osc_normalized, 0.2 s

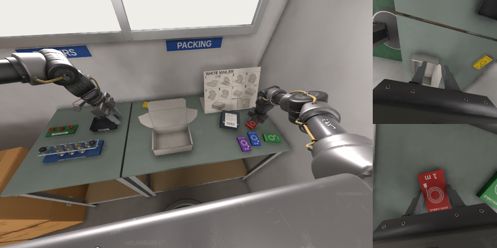R 586 -581 15, 9 -15 -99, -87 -49 0, 55. L 578 249 246, 0 -25 -97, 100 -1 1, 40. Base. Head -10 52. Camera 124 -13 714, 60 -11 -79, -18 -98 0

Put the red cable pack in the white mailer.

[0.002, 0.005, 0.287, 0.000, 0.000, 0.000, 0.04, 0.000, 0.000, 0.000, 0.000, 0.000, 0.000, 0.28, 0.000, 0.000, 0.000, 0.000, 0.000]
